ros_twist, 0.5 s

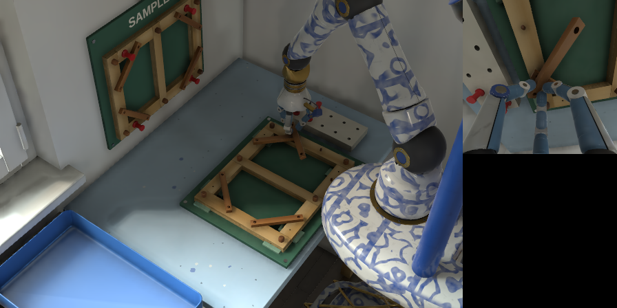R 456 -147 57, -2 -1 -100, 70 72 -2, 12, tips 0 -17 146, 9 9 145, -9 9 144. Base. Camera -202 1030 1352, 41 -55 -72, -80 -59 0

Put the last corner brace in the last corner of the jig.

twist: {linear: {x: 0.000, y: 0.000, z: 0.000}, angular: {x: 0.00, y: 0.00, z: 0.00}}
gripper: {position: 0.000}
thumb: {thumb_x: 0.000, thumb_y: 0.000, thumb_z: 0.000}
index: {index_x: 0.000, index_y: 0.000, index_z: 0.000}
middle: {middle_x: 0.000, middle_y: 0.000, middle_z: 0.000}
cmd_vel: {linear: {x: -0.198, y: 0.024}, angular: {z: 0.008}}
